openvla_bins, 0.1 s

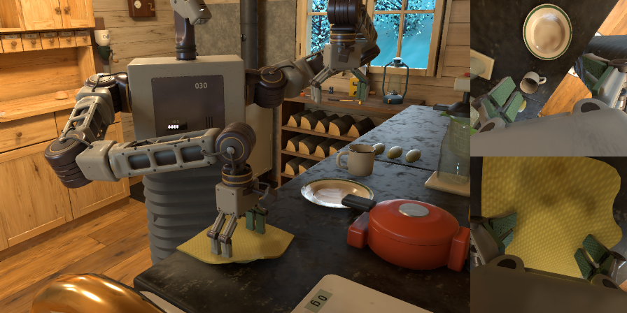R 10 189 888, 4 94 34, -61 29 -74, 112. L 276 -148 1073, 2 94 34, -99 6 -10, 112. Camera 1383, -3 -94 -34

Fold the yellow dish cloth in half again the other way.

124 131 120 128 128 128 253 128 128 128 128 128 128 255
